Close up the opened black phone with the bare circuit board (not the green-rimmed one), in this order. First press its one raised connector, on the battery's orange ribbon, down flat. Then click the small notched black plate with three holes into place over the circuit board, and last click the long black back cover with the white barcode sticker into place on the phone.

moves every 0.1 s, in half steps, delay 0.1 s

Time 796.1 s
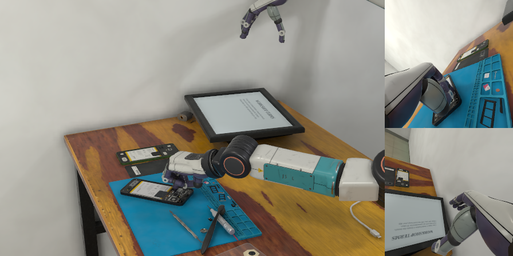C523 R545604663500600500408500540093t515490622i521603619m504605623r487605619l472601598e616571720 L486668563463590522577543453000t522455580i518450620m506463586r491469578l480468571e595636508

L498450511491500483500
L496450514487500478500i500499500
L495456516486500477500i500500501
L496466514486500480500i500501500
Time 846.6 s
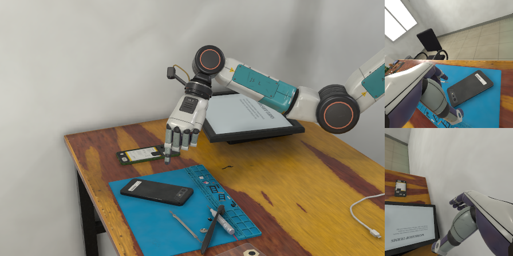C523 R545571663500600500408500540093t515490622i521603619m504605623r487605619l472601598e620540716 L486646564486599508537498593050t515500622i515405621m507463586r491469578l482468570e580625575

hold
hold
hold
hold
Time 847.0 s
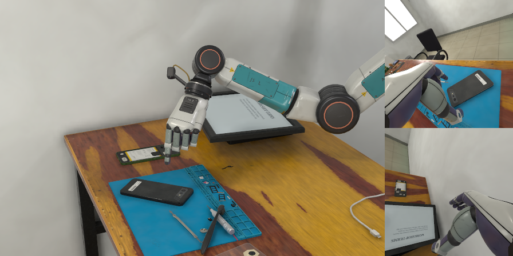C523 R545571663500600500408500540093t515490622i521603619m504605623r487605619l472601598e620540716 L486646564486599508537498593050t515500622i515405621m507463586r491469578l482468570e580625575

done
